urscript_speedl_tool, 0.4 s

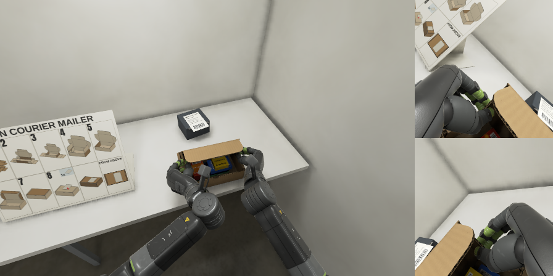R 112 545 462, -54 38 75, 81 -1 58, 0, tips 14 40 124, 19 55 125, 4 53 126, -12 46 119, -27 50 109. L -81 546 412, 10 39 92, 99 1 -11, 0, tips 16 -40 123, 19 -55 126, 5 -54 126, -12 -52 120, -27 -49 109. Base. Head -7 46. Camera 661, 0 72 70, 100 0 0

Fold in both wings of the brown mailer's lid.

speedl(in_tool([-0.028, 0.015, -0.006, 0.00, 0.05, -0.01]), a=5) # right
rq_move(254) # right
set_thumb([0.000, 0.000, 0.000]) # right
set_index([-0.003, -0.006, -0.003]) # right
set_middle([0.000, 0.000, 0.000]) # right
set_ring([0.000, 0.000, 0.000]) # right
set_little([0.000, 0.000, 0.000]) # right
speedl(in_tool([-0.027, -0.017, -0.005, 0.00, 0.04, -0.02]), a=5) # left
rq_move(255) # left
set_thumb([-0.002, 0.000, 0.002]) # left
set_index([-0.001, -0.001, -0.001]) # left
set_middle([-0.001, 0.003, -0.003]) # left
set_ring([0.000, 0.000, 0.000]) # left
set_little([0.000, 0.000, 0.000]) # left
set_base([0.000, 0.000, 0.000])
set_head([0.00, 0.00])
